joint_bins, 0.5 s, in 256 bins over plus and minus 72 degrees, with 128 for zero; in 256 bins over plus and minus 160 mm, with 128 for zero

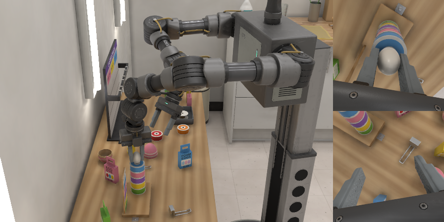R joints 90 10 -110 118 -62 -42 -17, 489 -13 196, 49 28 -83, 50 -87 0, 77. L joints 98 7 -126 72 -58 18 70, 608 138 170, 0 0 -100, -100 -5 0, 30. Torso joints 892. Camera 769 1470 1089, -18 -86 -47, -98 21 -1

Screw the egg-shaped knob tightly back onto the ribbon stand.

128 128 128 128 128 128 128 178 127 127 127 127 129 128 125 42 128
